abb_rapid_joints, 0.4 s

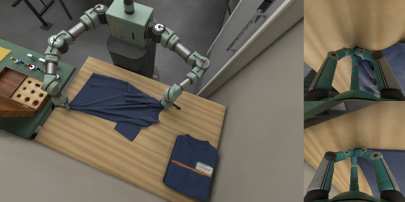R joints 91 25 -100 51 -112 81 49, 712 -242 822, 26 2 -97, -69 71 -17, 2, tips 0 -10 144, 8 4 143, -8 3 143. L joints 88 73 -90 104 -125 106 12, 435 438 826, 0 0 -100, 97 26 0, 2, tips 0 9 145, 7 -4 144, -9 -3 144. Torso joints 255. Base. Camera 774 414 1822, -32 -8 -94, -36 93 4
T_ROB_R: MoveAbsJ [91.3,24.6,-100.4,50.7,-111.7,81.5,48.7], vmax, fine, tool0;
T_ROB_R: g_MoveTo 2.2;
T_ROB_R: Set_thumb [0.0,-10.3,144.1];
T_ROB_R: Set_index [7.7,3.8,143.4];
T_ROB_R: Set_middle [-7.7,3.5,143.3];
T_ROB_L: MoveAbsJ [88.2,72.6,-90.4,103.7,-124.7,106.4,12.4], vmax, fine, tool0;
T_ROB_L: g_MoveTo 2.5;
T_ROB_L: Set_thumb [0.0,9.5,144.6];
T_ROB_L: Set_index [7.5,-4.2,144.5];
T_ROB_L: Set_middle [-9.4,-2.5,144.4];
Set_torso [254.7];
Set_base [0.0,0.0,0.0];

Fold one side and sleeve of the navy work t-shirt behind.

T_ROB_R: g_MoveTo 0.0;
T_ROB_R: Set_thumb [0.0,-4.5,141.0];
T_ROB_R: Set_index [-0.1,0.0,139.2];
T_ROB_R: Set_middle [0.3,-0.3,138.9];
T_ROB_L: MoveAbsJ [88.4,72.7,-90.4,103.9,-124.8,106.8,12.4], vmax, fine, tool0;
T_ROB_L: g_MoveTo 32.1;
T_ROB_L: Set_thumb [0.0,29.6,146.7];
T_ROB_L: Set_index [25.7,-14.5,146.6];
T_ROB_L: Set_middle [-25.7,-14.8,146.7];
Set_base [-0.1,0.0,0.0];
